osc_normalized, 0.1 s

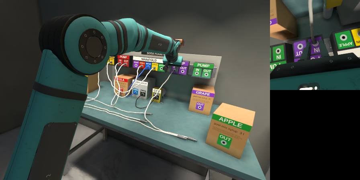R 965 -277 1060, 76 -14 -63, 18 98 0, 26. Base. Camera 8 -290 1198, 91 26 -31, 30 -95 6

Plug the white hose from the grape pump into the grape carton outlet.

[-0.080, 0.010, 0.020, -0.004, 0.000, -0.013, 0.52, 0.000, 0.000, 0.000]
